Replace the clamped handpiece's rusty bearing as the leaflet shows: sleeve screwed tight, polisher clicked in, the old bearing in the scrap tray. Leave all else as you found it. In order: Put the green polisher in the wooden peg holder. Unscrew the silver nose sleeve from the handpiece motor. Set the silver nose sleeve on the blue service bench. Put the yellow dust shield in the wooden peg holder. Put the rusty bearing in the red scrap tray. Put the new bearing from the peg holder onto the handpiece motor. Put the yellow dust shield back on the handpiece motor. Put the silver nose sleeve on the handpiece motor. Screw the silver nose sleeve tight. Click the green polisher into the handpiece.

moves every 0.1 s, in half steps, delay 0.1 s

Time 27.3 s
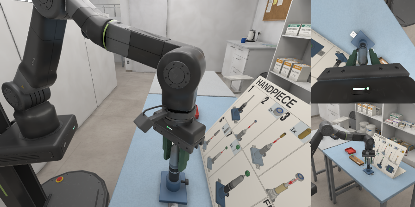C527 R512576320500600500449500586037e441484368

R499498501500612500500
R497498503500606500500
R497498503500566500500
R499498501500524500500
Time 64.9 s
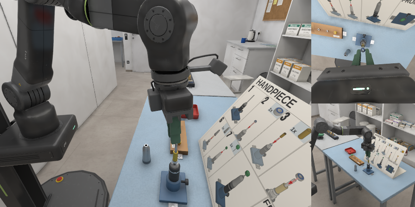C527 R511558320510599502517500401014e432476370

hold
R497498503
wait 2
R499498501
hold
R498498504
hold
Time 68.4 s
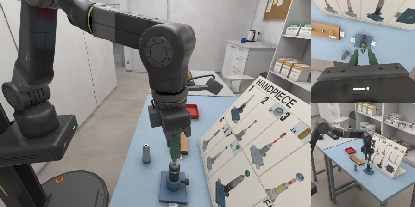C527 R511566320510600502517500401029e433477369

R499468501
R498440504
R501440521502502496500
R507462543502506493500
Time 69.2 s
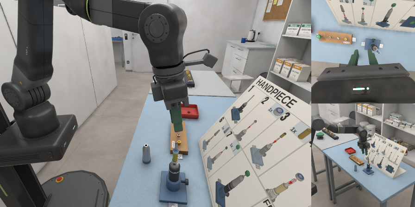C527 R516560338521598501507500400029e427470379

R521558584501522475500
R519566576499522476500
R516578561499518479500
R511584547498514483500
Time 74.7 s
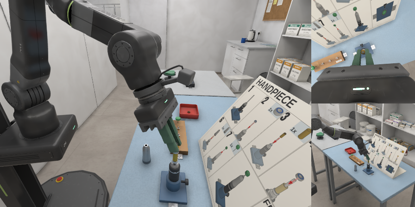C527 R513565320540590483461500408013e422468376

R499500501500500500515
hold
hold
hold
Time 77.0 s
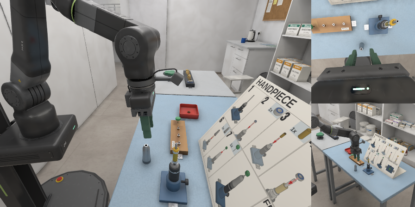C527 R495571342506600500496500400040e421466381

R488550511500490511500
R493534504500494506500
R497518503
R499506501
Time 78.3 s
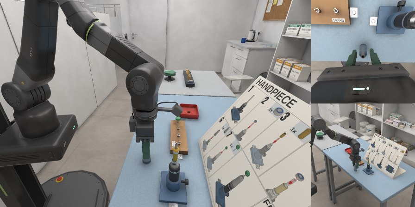C527 R494593344500600500502500400040e433474378

R499528501
R499512501
R499502501
hold
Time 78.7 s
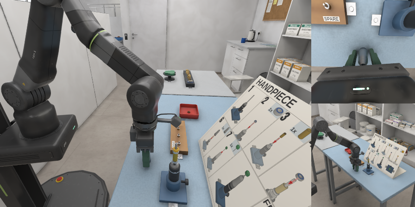C527 R494598343500600500502500400040e435476378

hold
R499498501500502500460
hold
hold
hold
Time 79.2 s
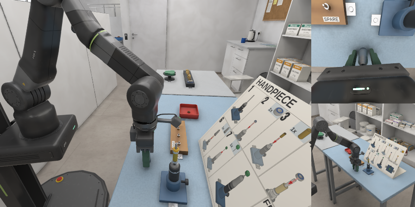C527 R494598343500600500501500400040e435476378

hold
hold
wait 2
R499484501
R499466501500498500500
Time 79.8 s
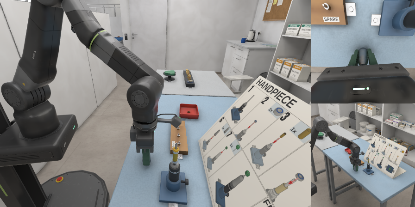C527 R494597343500600500501500400027e435476378

R499440499499488499500
R503422494500476500500
R509416489500468500500
R512424486500464500500
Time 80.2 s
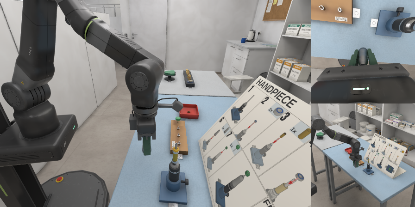C527 R495582342500600500516500401027e428471379

R513434482500462500500
R513442479500462500500
R515448478500462500500
R518452478500462500500
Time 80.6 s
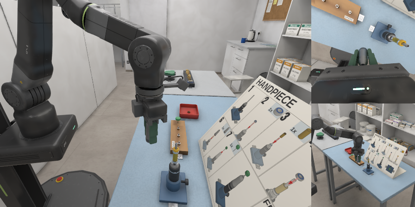C527 R498570338500600500544500410027e426470379

R519456477500462500500
R522458474500462500500
R525456468499462499500
R528456463499462499500
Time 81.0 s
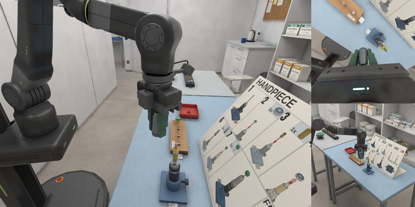C527 R504561332500600500567500426027e428472376

R534456457500464500500
R537464454500470500500
R531486460500476500500
R522508471499484499500
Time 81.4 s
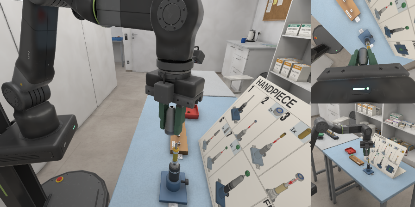C527 R511554322499600500583501444027e435478371

R510518488499492499500
R500516497
hold
R499500501
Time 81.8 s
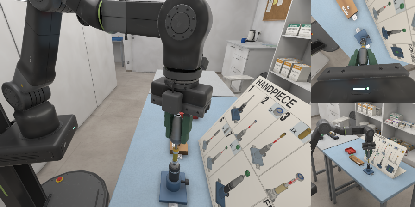C527 R513558320500600500585500447027e437479370

hold
hold
R497508503
R497520503
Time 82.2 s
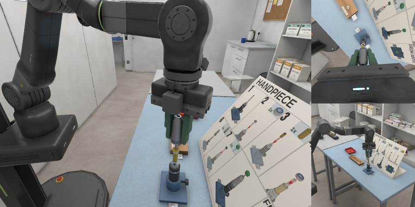C527 R513558320500600500584500446027e437480370

R499538501
R499552501
R497558503
R497554503
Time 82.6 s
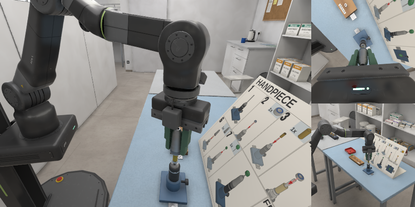C527 R513569320500600500584500446027e439482369

R497538503
R499524501
R499514501
R497512503
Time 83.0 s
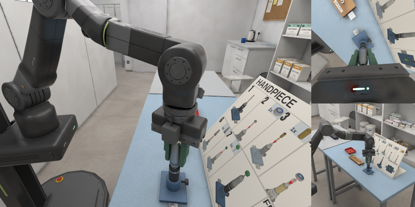C527 R513576320500600500584500447027e441484368

R497506503
hold
R499502501
hold
R499502501500506500500
R499502501500544500500
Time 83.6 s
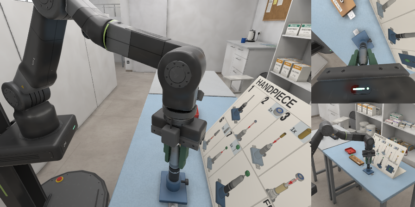C527 R513576320500600500584500445027e441484368

R499502501500584500500
R497502503500602500500
R497502503500606500500
R497502503500606500500
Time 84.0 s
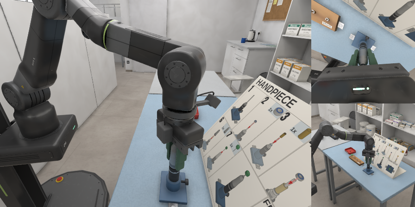C527 R513576320500600500530500405027e441484368

R497502503500606500500
R497502503500608500500
R497502503500608500500
R497502503500606500500
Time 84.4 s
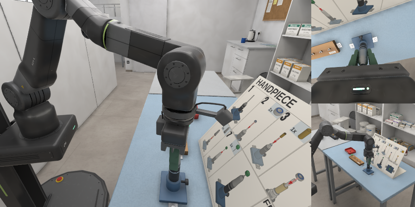C527 R513576320500600500454500411027e441484368

R498502504500606500500
R498502504500608500500
R498502504501608501500
R498502504501606501500
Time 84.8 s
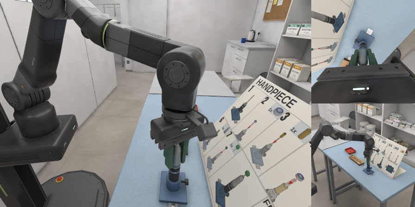C527 R513576320500600500404500470027e441484368

R498502504500606500500
R498502504500606500500
R498502504500608500500
R498502504501608501500
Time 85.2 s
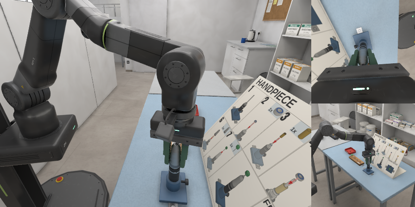C527 R513576320500600500412500547027e441484368

R498502504501606501500
R498502504500606500500
R500502503500606500500
R500502503500608500500
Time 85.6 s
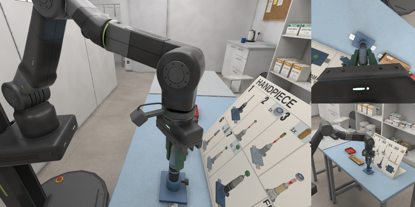C527 R513576320500600500470500595027e441484368

R500502503500600500500
R500502503500564500500
hold
hold
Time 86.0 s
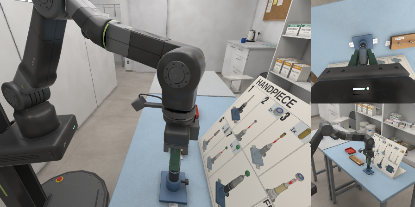C527 R513576320500600500518501598027e441484368

hold
R500502503501500499510
hold
R500502503500500500500
hold
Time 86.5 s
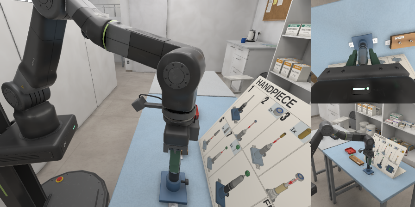C527 R513577320500600500518500598037e441484368

R497498503500476500500
R497496503500432500500
R499498501500400500500
R499498501501388499500
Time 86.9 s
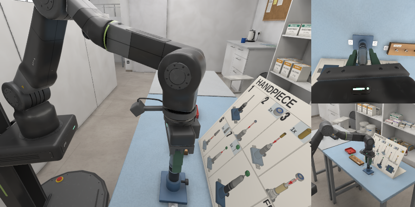C527 R513577320500600500475500597037e441484368

R497498500501386499500
R496496501499388499500
R497498503499388499500
R497498503500388500500
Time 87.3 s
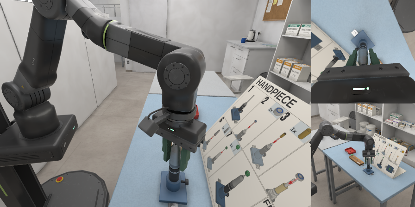C527 R513577320500600500411500546037e441484368

R499498501500388500500
R499498501500388500500
R499498501500388500500
R499498501500388500500
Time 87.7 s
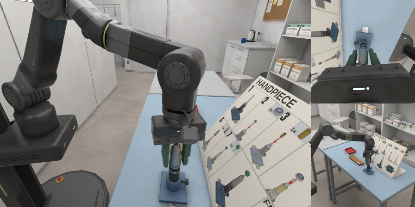C527 R513577320500600500406500465037e441484368

R499498501500388500500
R497498503500388500500
R497498503500388500500
R499496501501386499500
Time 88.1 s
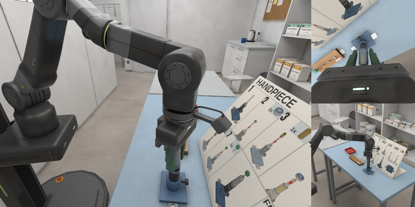C527 R513577320500600500463500407037e441484368

R499496501501386499500
R497498500499388499500
R496498501499388499500
R497498503500388500500
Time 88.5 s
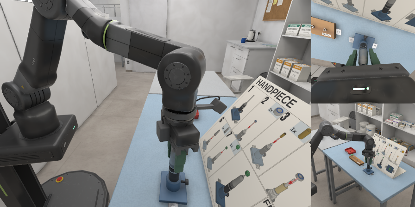C527 R513577320500600500545500411037e441484368

R499498501500388500500
R499498501499388499500
R499498501499388499500
R499498501500388500500
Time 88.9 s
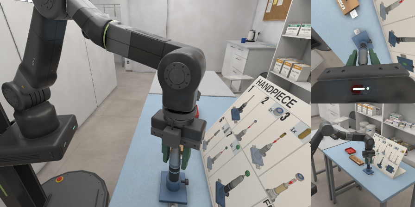C527 R513577320500600500596500473037e441484368

R499498501500388500500
R497498503501388499500
R497496503501388499500
R497498500499388499500
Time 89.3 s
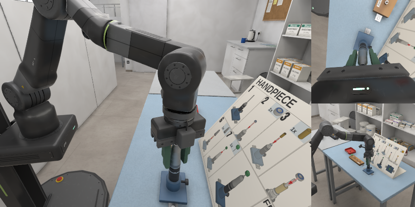C527 R513577320500600501584500554037e441484368

R497498500499412499500
R497498503500456500500
hold
R499498501
